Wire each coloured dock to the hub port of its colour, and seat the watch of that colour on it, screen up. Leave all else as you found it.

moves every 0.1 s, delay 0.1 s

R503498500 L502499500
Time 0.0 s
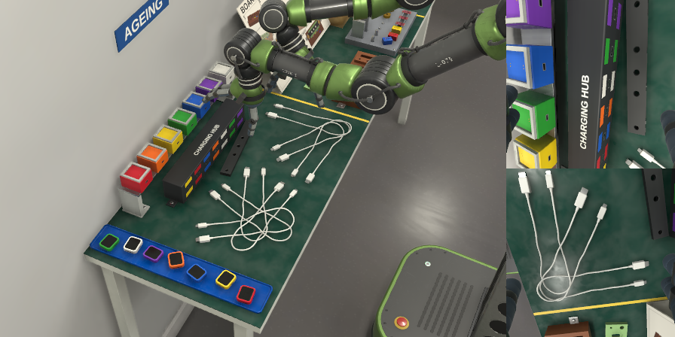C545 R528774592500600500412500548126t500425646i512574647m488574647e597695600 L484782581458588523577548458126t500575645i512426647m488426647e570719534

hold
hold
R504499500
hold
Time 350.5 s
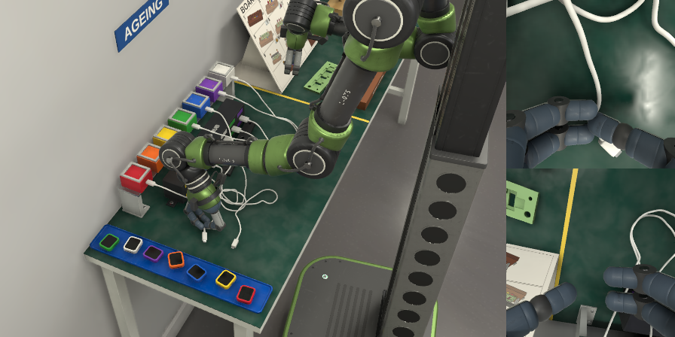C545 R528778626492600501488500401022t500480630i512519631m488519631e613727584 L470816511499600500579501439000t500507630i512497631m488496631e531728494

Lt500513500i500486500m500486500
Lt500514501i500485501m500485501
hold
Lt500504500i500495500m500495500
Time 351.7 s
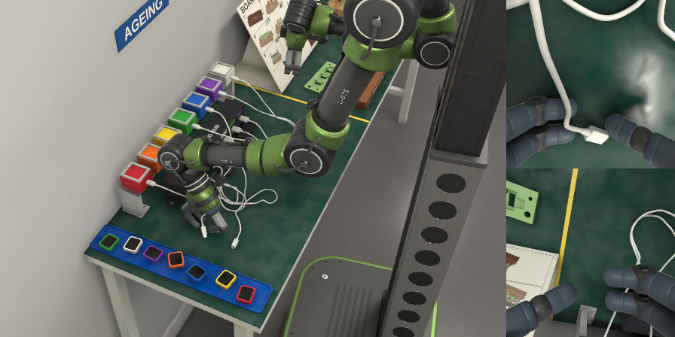C545 R528778626492600501488500401022t500480630i512519631m488519631e613727584 L470816511500600500580500440027t500523630i512479631m488479631e531728494

L497500500501488500500t500509500
L496500500501486502500
L496499500501487503500
L498499500502489503500
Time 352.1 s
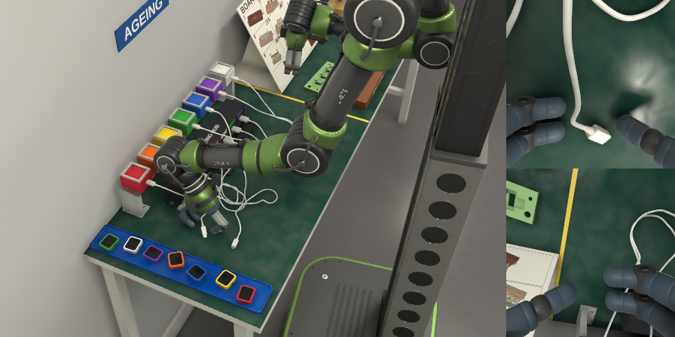C545 R527778626492600501488500401022t500480630i512519631m488519631e613727584 L468816511499600501587501452042t500530630i512471631m488471631e529727494

L499499499
L500499499
L500499500500499500500
hold
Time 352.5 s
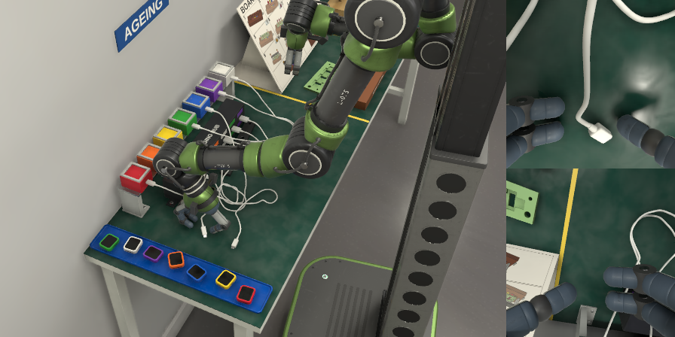C545 R528778626492600501488500401022t500480630i512519631m488519631e613727584 L468816511497600502590503457042t500530630i512471631m488471631e530728494

hold
hold
L502492499501501504500
L503483499502503507500
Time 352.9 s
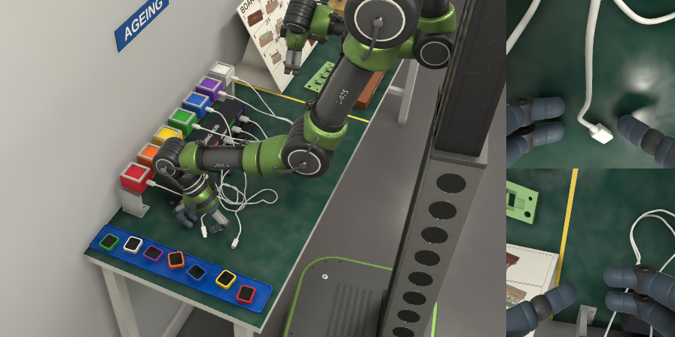C545 R527778626492600501488500401022t500480630i512519631m488519631e613727584 L468816511497600502590504457042t500530630i512471631m488471631e530728493

L505473499503507511500
L505466500503512513500t500496500i500504500m500504500
L506460503502523514500t500495500i500505500m500505500
L506457507500535512500t500495500i500505500m500505500
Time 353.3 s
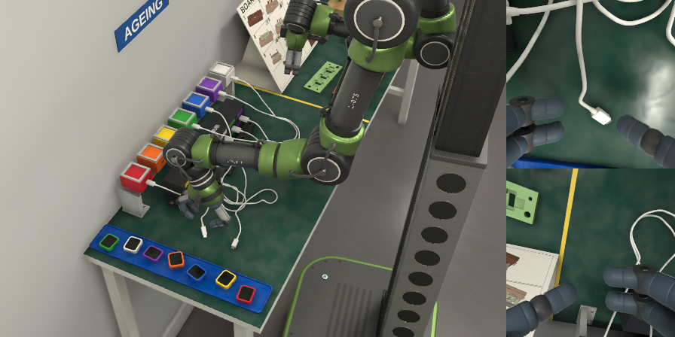C545 R528778626492600501488500401022t500480630i512519631m488519631e613726584 L469806512484598507582517446037t500528630i512473631m488473631e543730490

L506461515496544507500t500495500i500505500m500505500
L506468523493549502500t500499500i500501500m500501500
L505476533490551497500t500496498i500503499m500503499
L504482541489551493500t500499500i500501500m500501500
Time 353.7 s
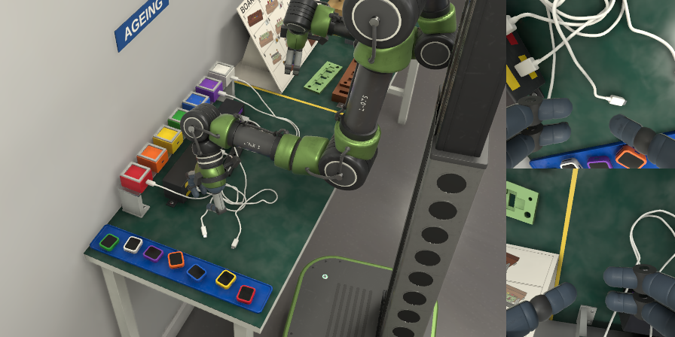C545 R528778626492600501488500401022t500480630i512519631m488519631e612727584 L470793520485598510536514408029t500523629i512477630m488477630e548731489

L502488546489548490500t500497499i500502499m500503499
L500494548489545489500t500500501i500501500m500501500
L498500549491543492500t500497499i500502499m500502499
L497505548495541496500t500500501i500501501m500500501
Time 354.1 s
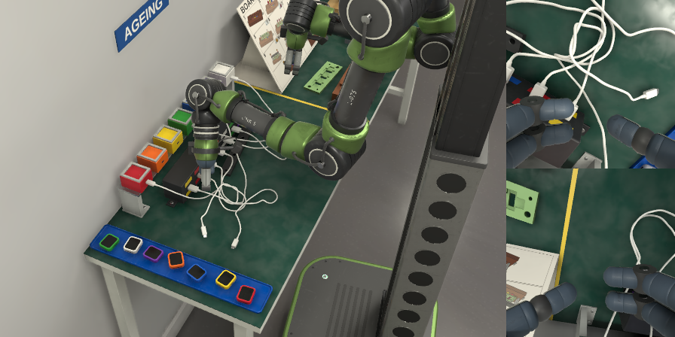C545 R527778626492600501488500401022t500480630i512519631m488519631e612727584 L470791534498600502491502400026t500522629i512479630m488479630e541729497

L497509540498533499500
L497513530499523500500i500500501m500500501
L497520519500514500500
L497524512500508500500
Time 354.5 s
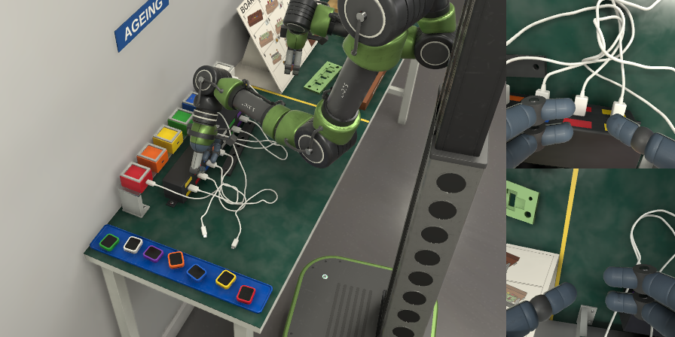C545 R528778626492600501488500401022t500480630i512519631m488519631e613726584 L469796546500600500460500408026t500522630i512479631m488479631e538728502

L498520507
hold
hold
hold
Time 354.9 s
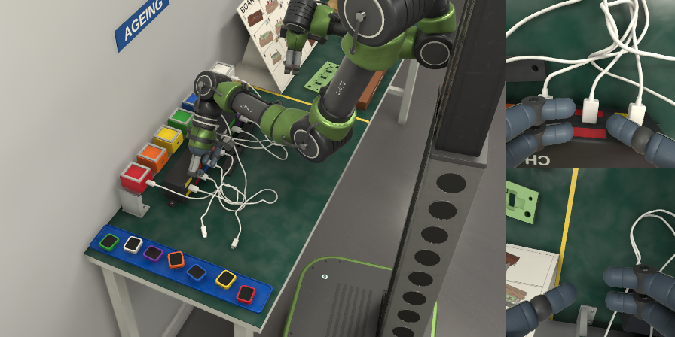C545 R527778626492600501488500401022t500480630i512519631m488519631e613727584 L468801548500600500457500410026t500522630i512479631m488479631e536727504

hold
L501503499
L501507498499500500500
L500511498498500500500
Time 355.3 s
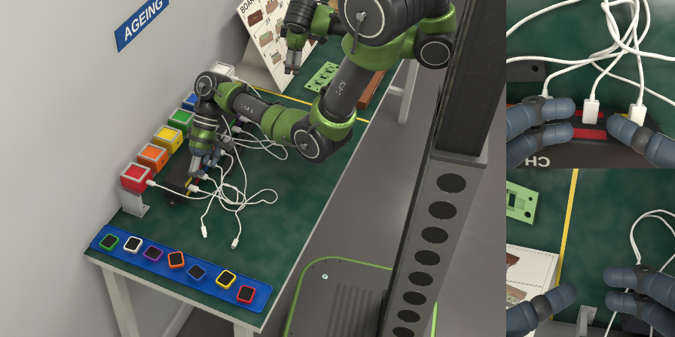C545 R528778626492600501488500401022t500480630i512519631m488519631e613727584 L469802547500600500457500410026t500522630i512479631m488479631e536727504

L500512499497500500500
L500512499
L501512498498500500500
L501511498498501500500
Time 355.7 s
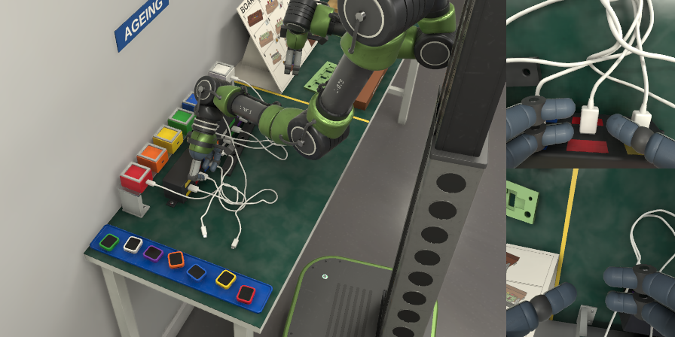C545 R528778626492600501488500401022t500480630i512519631m488519631e613727584 L468806547500600497457497410026t500522630i512479631m488479631e534727506

L501511498498501500500
hold
L501505499499500500500
Lt500495500i500505500m500504500
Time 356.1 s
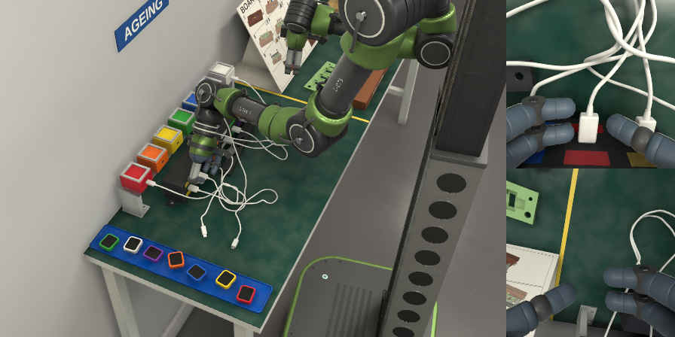C545 R528778626492600501488500401022t500480630i512519631m488519631e613726584 L468808547500600496456496410026t500522630i512479631m488480630e534726507

hold
Lt500495500i500505500
Lt500495500i500505500m500504501
Lt500495500i500505500
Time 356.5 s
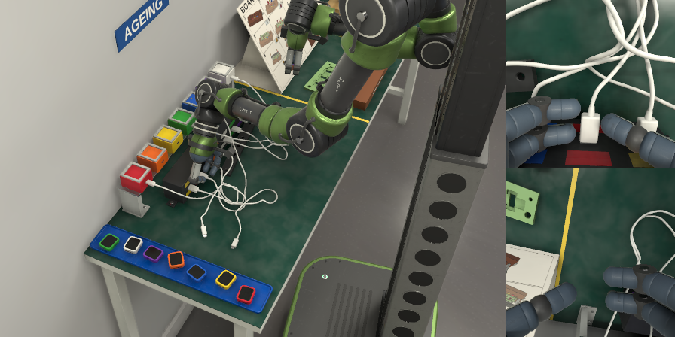C545 R528778626492600501488500401022t500480630i512519631m488519631e613727584 L469808547500600496456497410017t500516630i512484631m488481630e534726507

Lt500495500i500505500m500499501
Lt500499500i500505500
Li500505500
Li500505500
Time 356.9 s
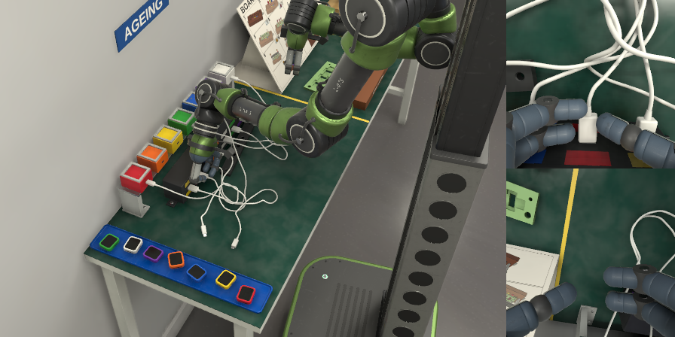C545 R528778626492600501488500401022t500480630i512519631m488519631e613727584 L468808547500600496456497410012t500514630i512490631m488480630e534726507

Lt500495497i500502498m500502499
Lt500487492i500507495m500508497
Lt500481486i500512491m500514494
L500503499498499501500t500481485i500516489m500515494
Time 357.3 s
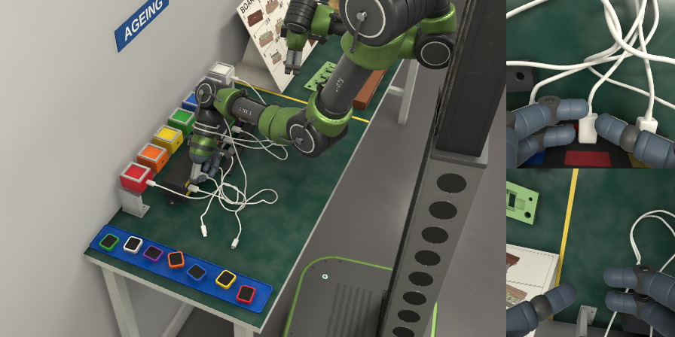C545 R528778626492600501488500401022t500480630i512519631m488519631e613727584 L468808547500600496456496410005t500509626i512489631m488484628e534726507

L500502501499499503500t500484489
L498502503500499503500i500517489
L495502504
L492502505
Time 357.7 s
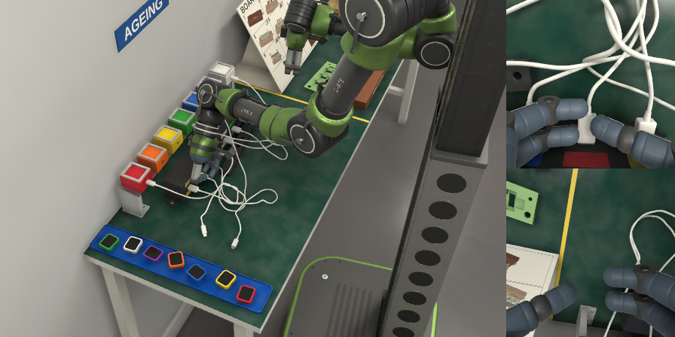C545 R528777626492600501488500401022t500480630i512519631m488519631e612727584 L468808547498600496457496410005t500509626i512490631m488484628e534726507

L490502506
L487502507
L485502509
L485502509
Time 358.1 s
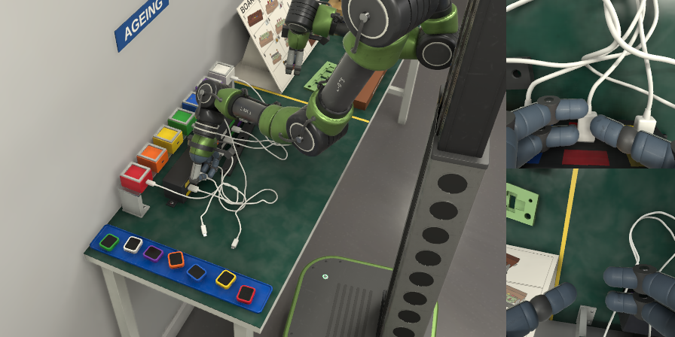C545 R529777626492600501488500401022t500480630i512519631m488519631e613727584 L468808547498600495457495410005t500508626i512489632m488484628e533726508

hold
hold
hold
hold
L494503505
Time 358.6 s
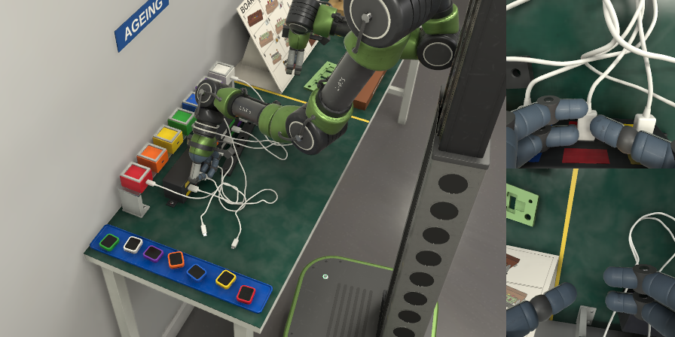C545 R529777626491600501488500401022t500480630i512519631m488519631e612727584 L468808547498600495457495410005t500508626i512489632m488484628e532725509

L501503501t500488492i500513492m500509496
L502503500t500496498i500505498m500503499
L502503500t500501500i500499500m500499500
Lt500502500i500498500m500498500
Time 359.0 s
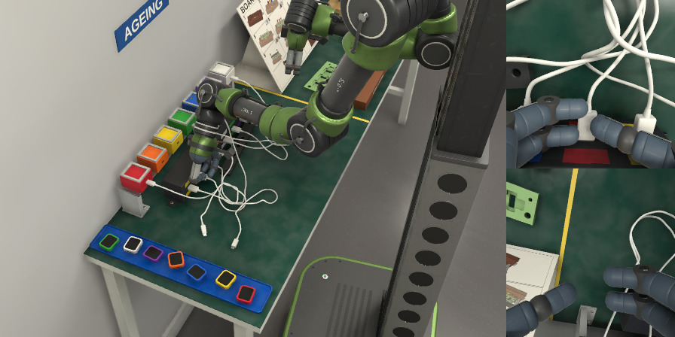C545 R528777626492600501488500401022t500480630i512519631m488519631e612727584 L468808547497600496457495410005t500509626i512489632m488484628e534727507

L501503500t500504500i500496500m500496500
Lt500505501i500494501m500494501
Li500494501
Lt500504501i500494501m500494501
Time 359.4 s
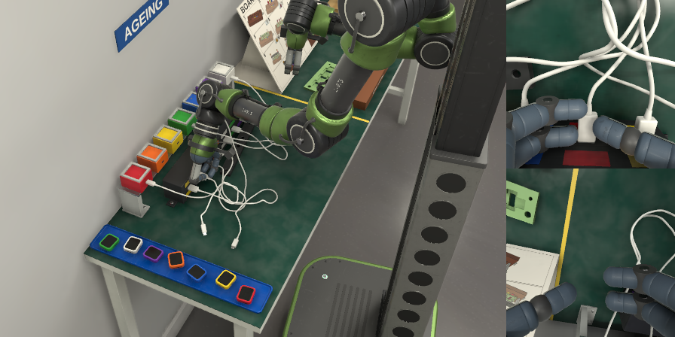C545 R528777626492600501488500401022t500480630i512519631m488519631e612727584 L468809547498600496457495410011t500512625i512486631m488483627e534726507

Lt500501501m500494502
L501499501500500500500t500505502i500494500m500489503
L502497501t500506502i500496499m500487504
L502493501501500499500t500506502m500486504
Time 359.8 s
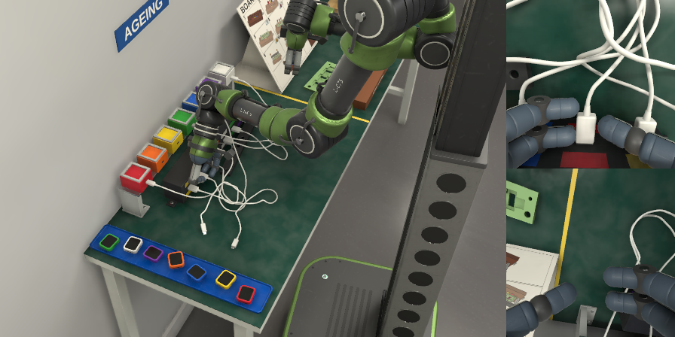C545 R528777626492600501488500401022t500480630i512519631m488519631e612727584 L468809547498600496457496410019t500516627i512481632m488480628e534727506

L503488501502500499500t500504502m500487504
L504483503502500499500
L507480507503500499500t500502501m500504500
L511484514m500510499
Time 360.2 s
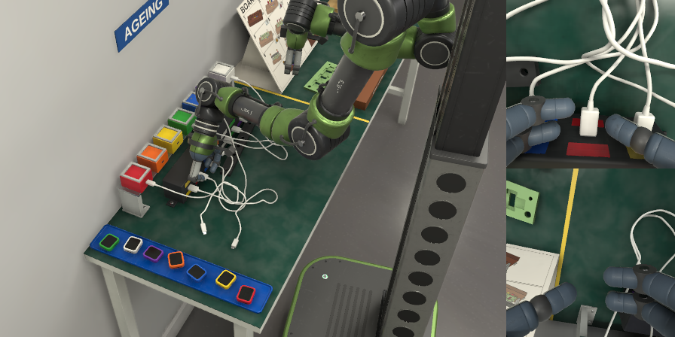C545 R528778627492600501488500401022t500480630i512519631m488519631e613727584 L469804548499600499457498410032t500521629i512479631m488467632e536727505

L513490521m500512499
L513497526
L512502525
L510504519
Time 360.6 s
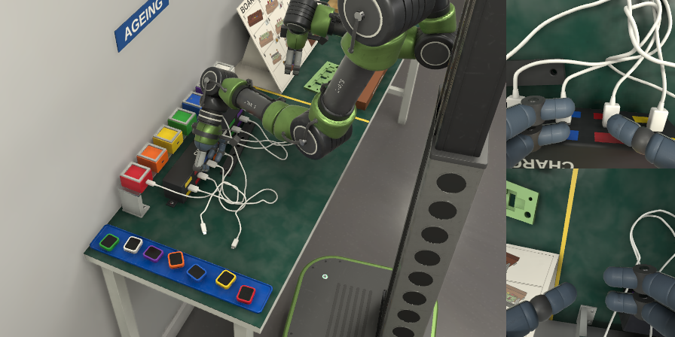C545 R528778626492600501488500401022t500480630i512519631m488519631e613727584 L473802556499600500457499410027t500522629i512479631m488478631e535726508

L506503511
hold
hold
hold
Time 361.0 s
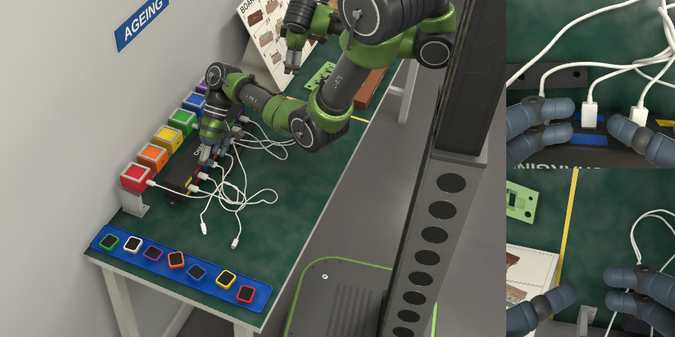C545 R528778627492600501488500401022t500480630i512519631m488519631e613727584 L474803559499600500457499410027t500522629i512479631m488479631e535726510

hold
hold
L500499499
hold
L500499499
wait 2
L500504499502500498500t500499499i500502499m500502499
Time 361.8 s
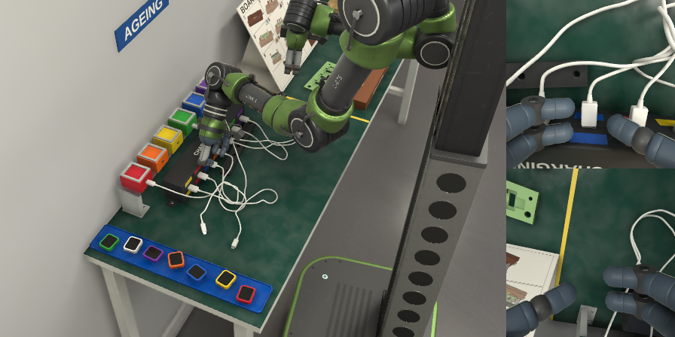C545 R528778626492600501488500401022t500480630i512519631m488519631e613727584 L474803559499600500457500410027t500522629i512479631m488479631e535726510

L500508498504500497500t500495497i500504498m500504498
L500512498t500498499i500502499m500502499
L501512498503500499500t500495498i500504499m500504499
L501511499t500502502i500499501m500499501
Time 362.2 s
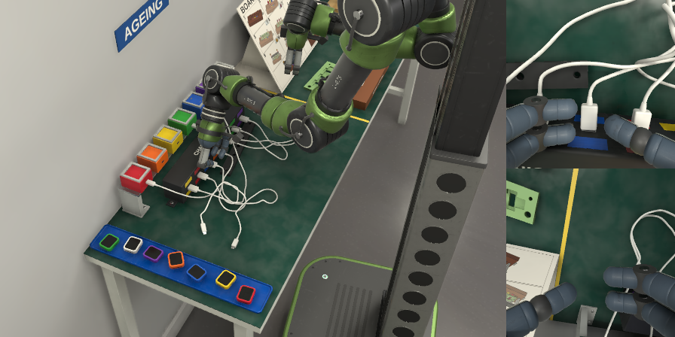C545 R528778626492600501488500401022t500480630i512519631m488519631e613727584 L474805558502600503457504410021t500519628i512481630m488481630e534726509

L501508499t500498500i500502500m500502500
L501505499t500502502i500499501m500499501
hold
hold
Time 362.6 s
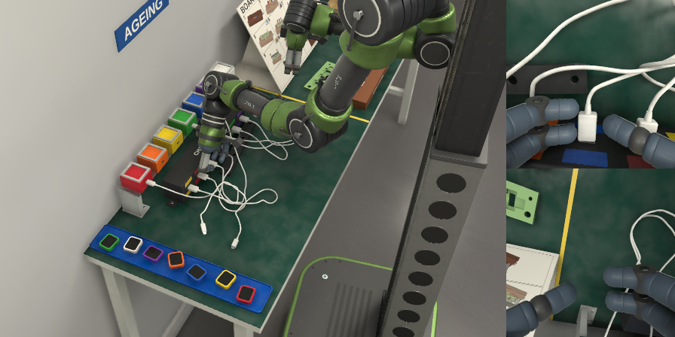C545 R528778626492600501488500401022t500480630i512519631m488519631e613727584 L474808558502600504457504410020t500519629i512482630m488482630e534726510

Lt500496500i500504500m500504500
Lt500495500i500505500m500505500
hold
Lt500495500i500505500m500499500
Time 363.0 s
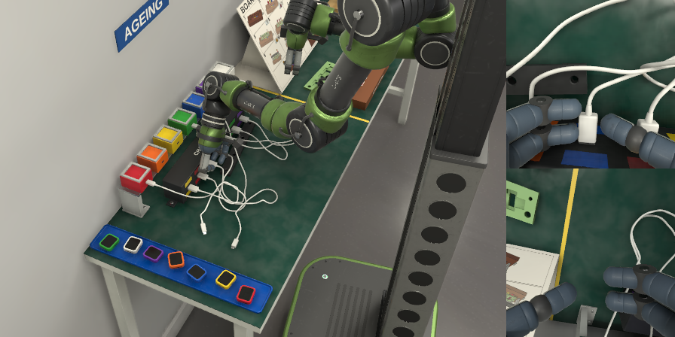C545 R528778626492600501488500401022t500480630i512519631m488519631e613727584 L474808558502600504457505410014t500516629i512486630m488485631e534726510

Lt500495500i500505500
Lt500500501i500505500
Lt500502500i500505500
Lt500499500i500500499m500501500
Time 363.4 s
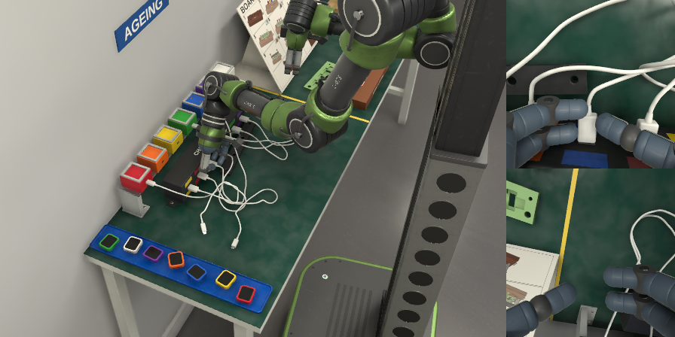C545 R528778626492600501488500401022t500480630i512519631m488519631e613727584 L474808558502600504457504410011t500514630i512490631m488483631e534726510

Lt500490494i500505497m500507497
Lt500482488i500509493m500512493
L500500500t500480484i500515490m500516491
L498500501t500485489i500513492
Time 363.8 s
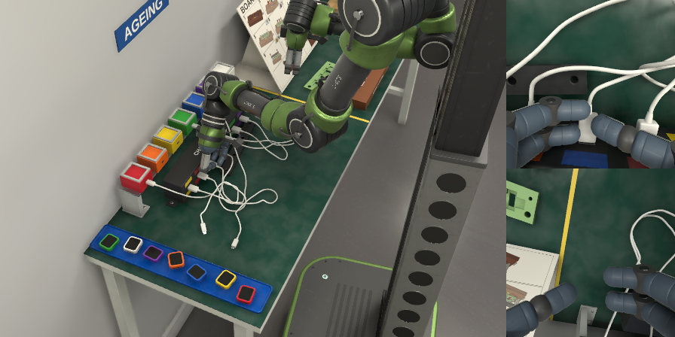C545 R528778626492600501488500401022t500480630i512519631m488519631e613727584 L474808558502600504457504410000t500508626i512497626m488484630e534726510

L496500503t500486490m500518491
L493499504i500505498
L491498505t500485490
L489499506m500519490
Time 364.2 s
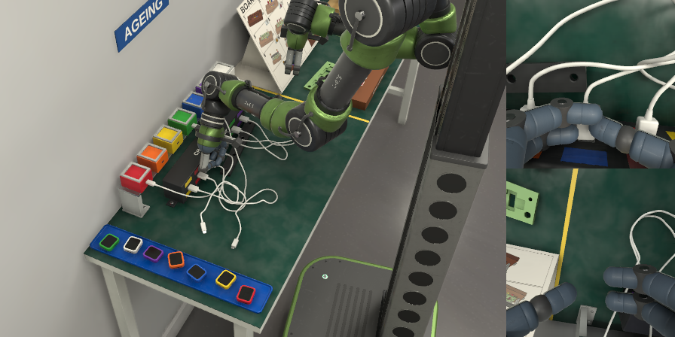C545 R528777626492600501488500401022t500480630i512519631m488519631e613727584 L473808559502600504457504410000t500507626i512500625m488483630e533725511

L488499507
Lt500484489i500505497m500518491
L489499507
hold
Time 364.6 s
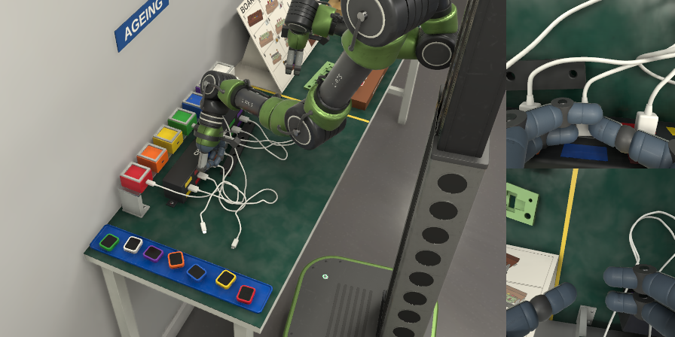C545 R528777626492600501488500401022t500480630i512519631m488519631e613727584 L472808559502600504455504411000t500507626i512500626m488483631e532725511

hold
hold
hold
L494499504
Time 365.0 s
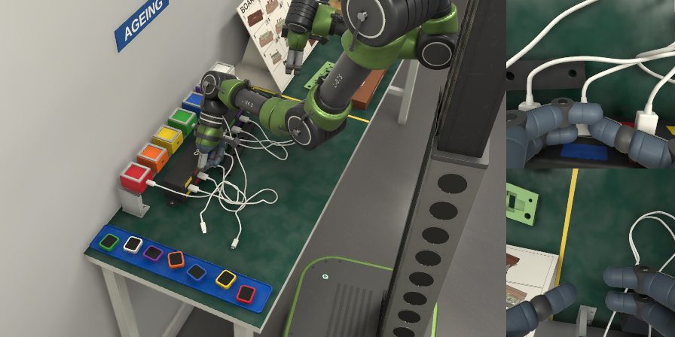C545 R528777626492600501488500401022t500480630i512519631m488519631e613727584 L472808559502600504455504411000t500507626i512500626m488483631e532725511

L498499501t500488491i500504497m500515493
L499499500t500496497i500502499m500506498
L500499500t500501500i500499500m500499500
L500499500t500503500i500498500m500498500
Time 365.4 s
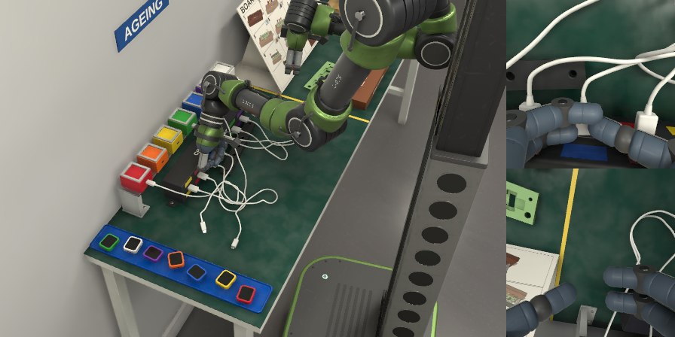C545 R528778627492600501488500401022t500480630i512519631m488519631e612727584 L473808559502600504455504411000t500507626i512499626m488483631e533726510

L500499500t500504500i500496500m500496500
L500499500t500505500i500496500m500494500
Lt500509502i500485503m500490501
Lt500509502i500485503m500489500
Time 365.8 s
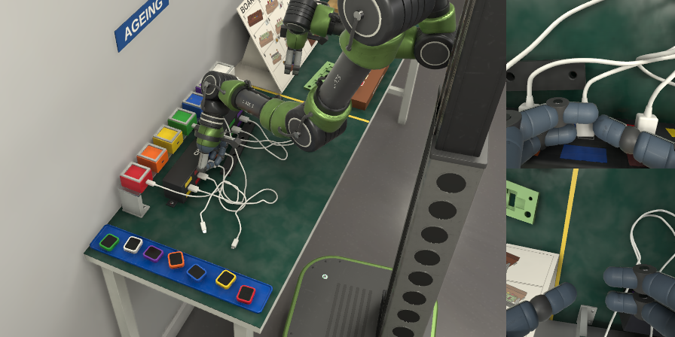C545 R527778626492600501488500401022t500480630i512519631m488519631e612727584 L473808558502600504456504410013t500514627i512491627m488478631e533725510

Lt500507502i500487503m500490500
Lt500504502i500493503m500492500
Lt500502501i500495503
Li500495503
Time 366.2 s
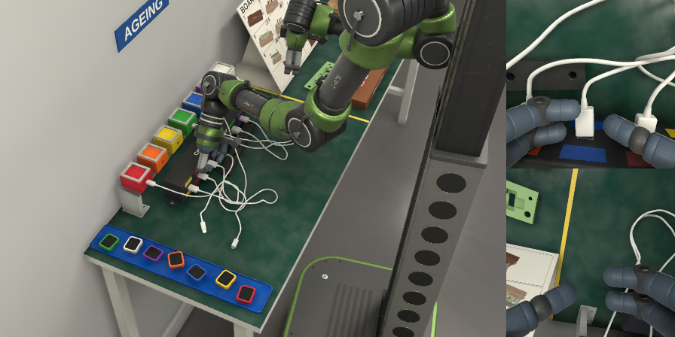C545 R528778626492600501488500401022t500480630i512519631m488519631e612727584 L473808558502600504456504410026t500520629i512483629m488472630e533725510

hold
Li500495502m500498500
L501499501t500504500i500492502m500496500
L503497501498500501500i500492502
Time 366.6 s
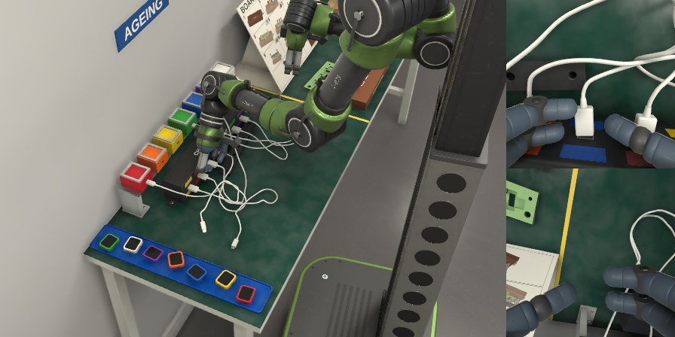C545 R528778626492600501488500401022t500480630i512519631m488519631e613727584 L473808558502600504457504410029t500521629i512479631m488471630e533725510

L505496502497499502500i500496501m500496501
L506494501496497502500i500501499
L505494500497496501500i500503499
Lm500504500
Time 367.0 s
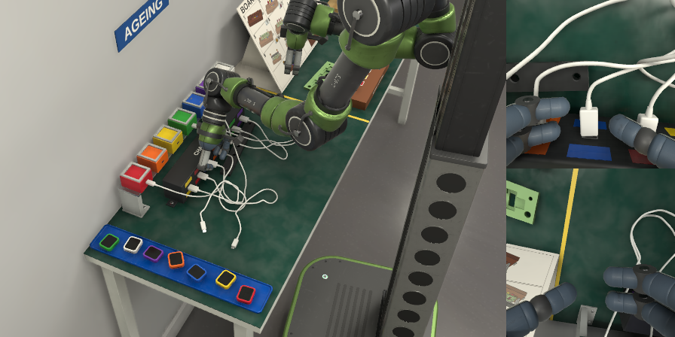C545 R528778627492600501488500401022t500480630i512519631m488519631e613727584 L474806559500600500459500409035t500524629i512476631m488468631e534725511

L502498499m500507500
L501499499500499500500m500509500
L501500499
hold
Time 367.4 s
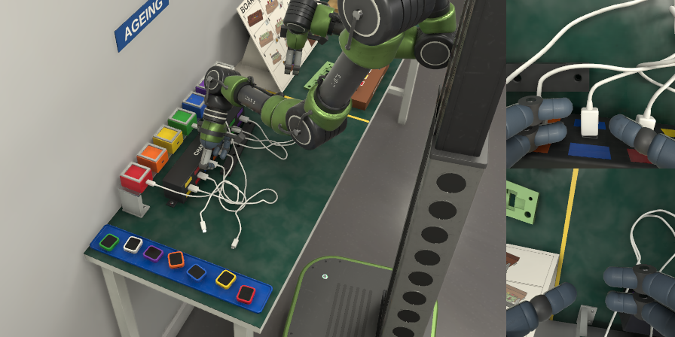C545 R528778626492600501488500401022t500480630i512519631m488519631e613727584 L474806559500600500460500408031t500524629i512477631m488475631e534725511

hold
L501500499500500501500t500499500i500501500m500501500
L501500499499498504500t500498499i500502499m500502499
L500502499499497507500t500491496i500507497m500507497
L500504499499497507500t500499499i500501499m500502499
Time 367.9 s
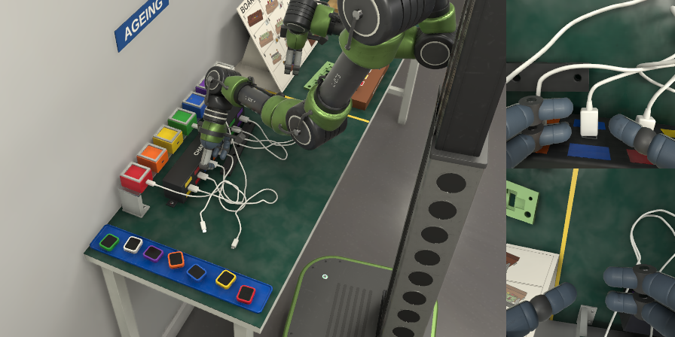C545 R528778626492600501488500401022t500480630i512519631m488519631e613727584 L474806559498600499461499408028t500523629i512478630m488478631e534725511

L501507499499498506500t500492497i500506498m500506498
L501507499t500501503i500500502m500500502
L501507499499500502500t500496499i500503499m500503499
Lt500492496i500507498m500507498
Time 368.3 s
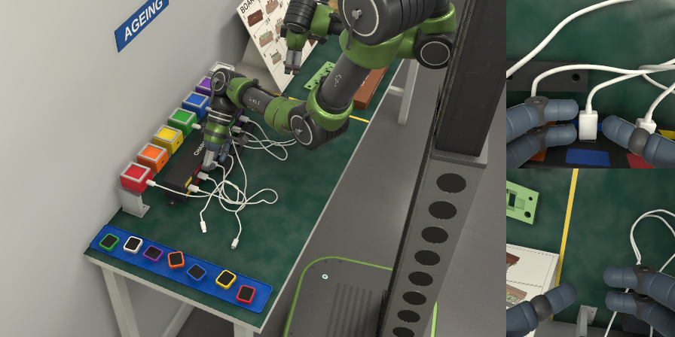C545 R528778626492600501488500401022t500480630i512519631m488519631e613726584 L474808559491600498463495407018t500518628i512482630m488483629e535725511

L500505498t500498502i500503501m500502502
Lt500499503i500503502m500502503
Lt500500504i500502502m500496503
Lt500502502i500504501
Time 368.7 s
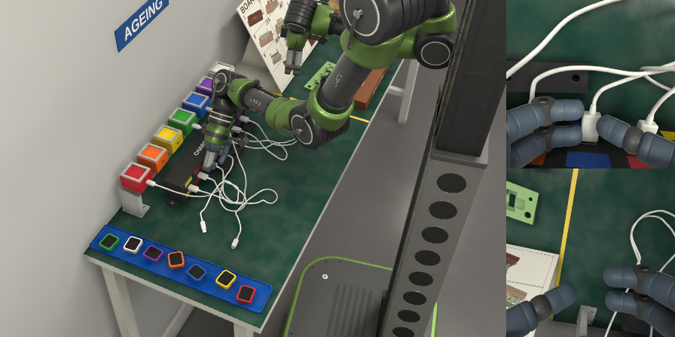C545 R528778626492600501488500401022t500480630i512519631m488519631e613727584 L474809559491600499463495407010t500514629i512486630m488487629e535725511

L501503499i500505501
Li500505500
Li500505500
Li500506500
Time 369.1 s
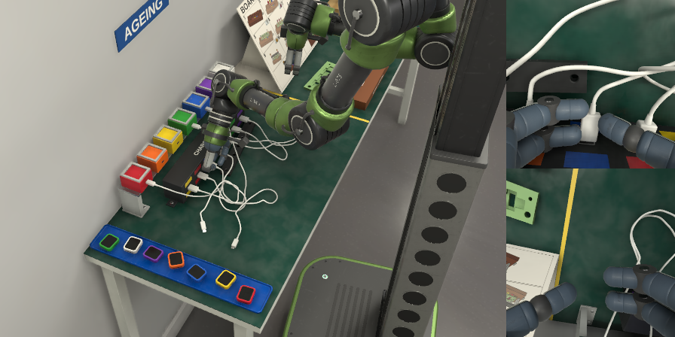C545 R528778626492600501488500401022t500480630i512519631m488519631e612727584 L474809559491600499463495407010t500515630i512491631m488486629e535725511

L501502499499501499500t500496498i500502499m500500501
L499502499497504496500
L496501500496507493500t500495498m500501501
L494500501
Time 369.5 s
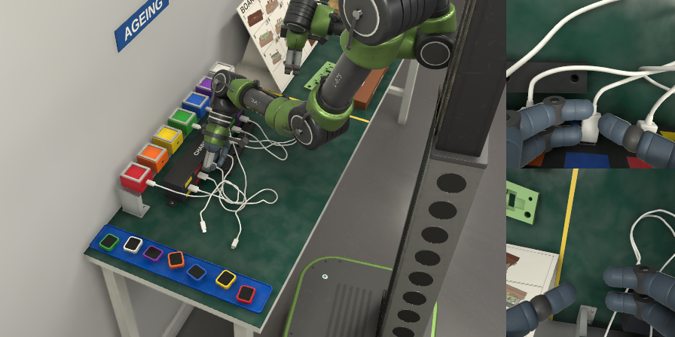C545 R528778626492600501488500401022t500480630i512519631m488519631e613727584 L474809559493600498461495408007t500514629i512494630m488486628e534725512

L491500502498504496500
L489500503i500501500
L488500505
L488500505i500501499
